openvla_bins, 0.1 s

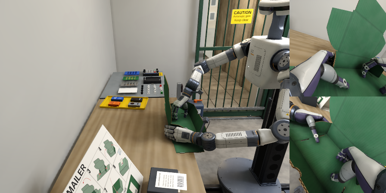R 231 132 1279, 6 96 28, -90 18 -40, 53, tips 15 13 125, 21 81 125, 4 82 126, -13 81 122, -27 84 109. L 178 188 1147, -19 0 98, 97 18 19, 95, tips 20 6 125, 21 -106 124, 4 -101 125, -12 -102 122, -27 -100 105. Base. Camera 1528, -3 -91 -42

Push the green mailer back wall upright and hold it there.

128 128 128 128 128 128 150 128 127 128 128 128 128 128 128 128 128 128 128 128 128 128 128 128 128 128 128 128 245 128 128 128 128 128 128 128 128 128 128 128 128 128 128 128 128 128 128
